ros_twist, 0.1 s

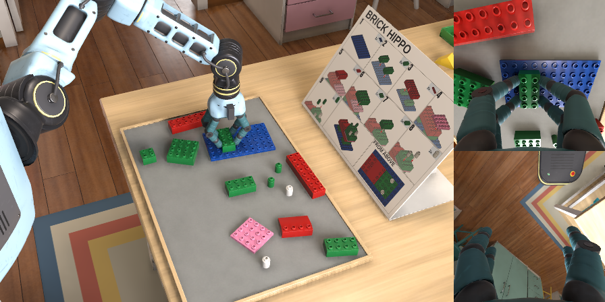R 413 -324 346, 0 0 -100, 0 100 0, 112, tips 19 -66 131, 19 66 131, -19 66 131, -19 -66 131. L 270 592 37, -1 -2 -100, 84 54 -1, 24, tips 19 20 130, 19 -20 131, -19 -20 131, -19 20 131. Base. Camera 584 -304 913, -23 68 -70, 94 33 0

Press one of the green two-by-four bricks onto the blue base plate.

right_twist: {linear: {x: 0.000, y: 0.000, z: 0.000}, angular: {x: 0.00, y: 0.00, z: 0.00}}
right_gripper: {position: 0.112}
right_thumb: {thumb_x: 0.000, thumb_y: 0.000, thumb_z: 0.000}
right_index: {index_x: 0.000, index_y: 0.000, index_z: 0.000}
right_middle: {middle_x: 0.000, middle_y: 0.000, middle_z: 0.000}
right_ring: {ring_x: 0.000, ring_y: 0.000, ring_z: 0.000}
left_twist: {linear: {x: 0.000, y: 0.000, z: 0.000}, angular: {x: 0.00, y: 0.00, z: 0.00}}
left_gripper: {position: 0.010}
left_thumb: {thumb_x: 0.000, thumb_y: 0.000, thumb_z: 0.000}
left_index: {index_x: 0.000, index_y: 0.000, index_z: 0.000}
left_middle: {middle_x: 0.000, middle_y: 0.000, middle_z: 0.000}
left_ring: {ring_x: 0.000, ring_y: 0.000, ring_z: 0.000}
cmd_vel: {linear: {x: 0.000, y: 0.000}, angular: {z: 0.00}}
